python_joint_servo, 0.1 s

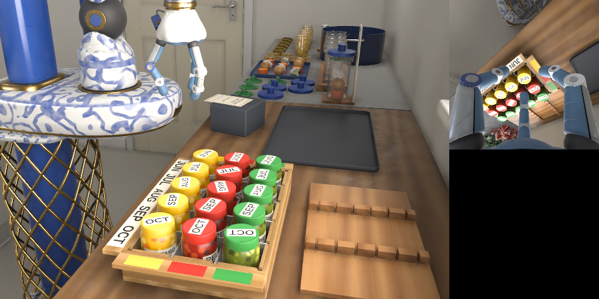R joints -9 10 -51 123 11 51 -70, 332 -212 199, 0 1 -100, 93 36 0, 58, tips 0 -37 147, 32 18 147, -32 19 147. Torso joints 581. Base. Camera 612 -1012 427, -22 89 -39, 97 24 0
arm.servo_j([-0.157, 0.181, -0.892, 2.153, 0.187, 0.893, -1.216])
arm.gripper.move(0.058)
arm.move_thumb(0.000, -0.037, 0.147)
arm.move_index(0.032, 0.018, 0.147)
arm.move_middle(-0.032, 0.019, 0.147)
torso.move(0.581)
base.move(0.000, 0.000, 0.000)

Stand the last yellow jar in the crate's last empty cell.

finish()
